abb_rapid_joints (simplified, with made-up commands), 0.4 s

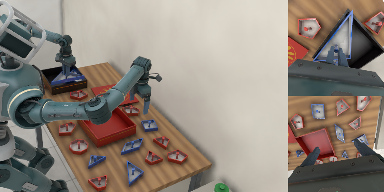R joints 118 51 -101 80 -75 104 -151, 499 -334 241, 0 1 -100, 0 -100 -1, 110. L joints 116 67 -113 120 -81 86 -103, 382 286 103, 0 0 -100, -43 90 1, 13. Torso joints 300. Base. Camera -200 -1360 1103, 48 68 -55, 85 -52 9
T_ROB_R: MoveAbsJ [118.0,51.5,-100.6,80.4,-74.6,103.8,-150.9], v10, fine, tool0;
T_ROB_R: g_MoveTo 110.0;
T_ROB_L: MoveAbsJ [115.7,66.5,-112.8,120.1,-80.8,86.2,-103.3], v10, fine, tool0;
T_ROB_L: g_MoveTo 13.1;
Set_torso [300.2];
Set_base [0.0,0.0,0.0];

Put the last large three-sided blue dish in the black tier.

T_ROB_L: MoveAbsJ [114.9,66.3,-113.0,120.0,-81.4,85.4,-103.1], v10, fine, tool0;
T_ROB_L: g_MoveTo 0.0;
